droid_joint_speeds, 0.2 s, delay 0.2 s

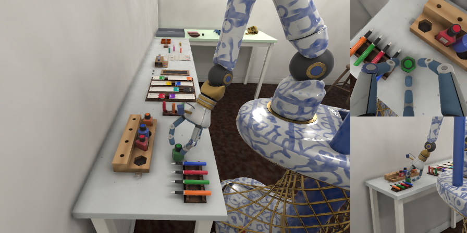R joints -11 29 23 142 -22 -19 108, 363 277 47, 26 49 -83, 58 -77 -28, 46, tips 0 -31 147, 26 16 147, -27 16 146. Torso joints 524. Base. Camera 193 695 471, 35 -75 -56, -90 -43 2

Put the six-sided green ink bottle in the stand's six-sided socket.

[0.00, 0.00, 0.00, 0.00, 0.00, 0.00, 0.00, 0.79, 0.000, 0.015, 0.000, -0.010, -0.008, 0.001, 0.000, 0.000, 0.000, 0.000, 0.000, 0.000, 0.00]
